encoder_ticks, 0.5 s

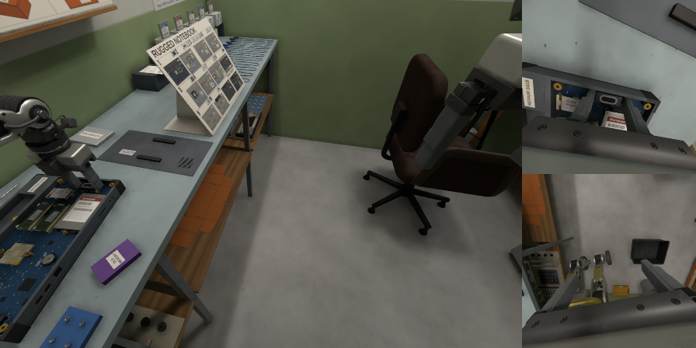R joints -14 121 38 126 -54 88 -131, 305 -265 1140, 0 0 -100, 0 -100 0, 110. L joints 71 58 -79 66 -98 81 2, 502 442 885, 0 1 -100, -11 -99 -1, 49. Torso joints 438. Base. Camera 119 -3 1312, 69 -2 -72, -3 -100 0
1890,3422,2476,3478,1435,3051,560,110,2855,2703,1153,2804,937,2975,2072,49,438,0,0,2048

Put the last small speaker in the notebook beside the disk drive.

1891,3422,2476,3478,1435,3052,560,110,2874,2720,1161,2832,940,3003,2093,49,438,0,0,2048
